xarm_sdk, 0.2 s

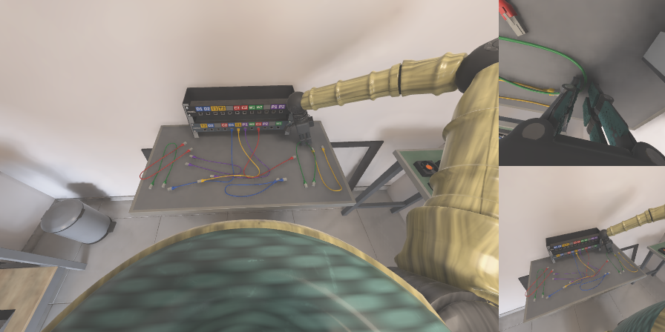R 741 -321 28, -3 -39 -92, 100 -10 1, 17. Base. Head -3 54. Camera 123 -5 671, 59 -3 -81, -5 -100 0
arm.set_servo_cartesian([740.9, -320.7, 27.9, 179.4, 22.8, 84.3])
arm.set_gripper_position(130)
base.move(0.0, 0.0, 0.0)
head.move(-2.8, 53.9)

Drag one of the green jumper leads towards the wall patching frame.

arm.set_servo_cartesian([741.2, -320.5, 27.7, 179.5, 22.8, 84.3])
arm.set_gripper_position(203)
